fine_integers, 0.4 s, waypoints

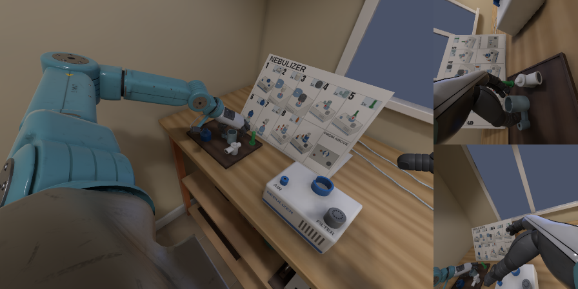R 399 46 362, 9 90 -42, 100 -8 4, 96, tips 15 -12 123, 21 106 124, 4 106 125. L 491 471 60, 33 34 -88, -71 70 0, 50, tips 15 -14 125, 24 -79 126, 7 -79 126. Base. Head 53 42. Camera 117 67 493, 44 59 -67, 80 -60 0
39883,4634,36246,-15815,-14976,-10475,9600,1501,-1199,12308,2122,10561,12426,403,10631,12533,49089,47092,5979,-10297,24757,2625,5018,1502,-1408,12467,2361,-7908,12558,655,-7945,12553,0,0,0,9303,7353

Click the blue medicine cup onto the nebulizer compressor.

39895,4629,36245,-15813,-14976,-10475,9600,1500,-1198,12309,2123,10560,12426,403,10630,12534,49055,47017,5221,-10314,24718,2526,5046,1488,-1420,12468,2359,-7926,12559,651,-7926,12549,0,-1,-5,9303,7353
